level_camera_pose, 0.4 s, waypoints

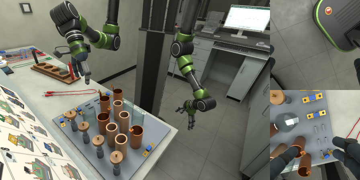R -204 294 515, 0 100 1, -65 -1 76, 57, tips 0 -37 145, 12 36 147, -12 37 147. L 366 663 662, -5 99 14, -42 -15 90, 126, tips 0 75 145, 12 -74 147, -12 -74 147. Base. Camera 1337, 3 56 83, 100 -6 0
R449573379500600501435499576057t500500500i500500500m500500500 L592666416495599514458485590126t500500500i500500500m500500500 B500500500

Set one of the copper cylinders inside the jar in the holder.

R471574351500600500416500554057i500499500
